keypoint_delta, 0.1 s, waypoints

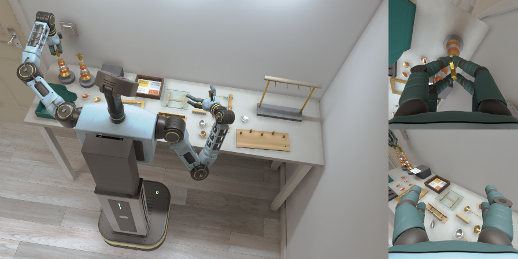R 116 1335 1045, -46 34 82, 87 0 49, 112, tips 19 -66 131, 19 66 131, -19 66 131, -19 -66 131. L -652 1384 1337, 0 100 0, -29 0 96, 0, tips 19 4 130, 19 -9 128, -19 -1 129, -19 9 128. Base. Camera 1608, 5 85 53, 100 -6 0

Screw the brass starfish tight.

R501500500499500499499500499i500500500m500500500 L500498499500499501501499501t499491495i501518490m501511494r501485492 B500500500
